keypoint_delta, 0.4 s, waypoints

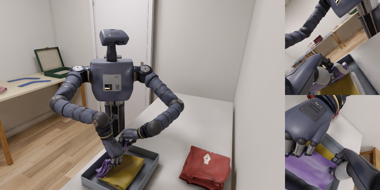R -132 617 712, -27 95 13, 86 30 -41, 4, tips 16 41 122, 20 61 125, 4 60 125, -12 55 122, -28 56 110. L -73 618 839, -27 95 12, 87 30 -38, 4, tips 18 -43 122, 21 -63 126, 4 -61 126, -13 -57 123, -27 -56 109. Base. Camera 742, 1 36 93, 100 -2 0

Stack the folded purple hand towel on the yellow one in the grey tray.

R525526486498499501489497505t503525488i500482494m500492497r500499500l500500500 L526526487489497504498498501t501478490i499520493m501509496r500503499l500500500 B500500500
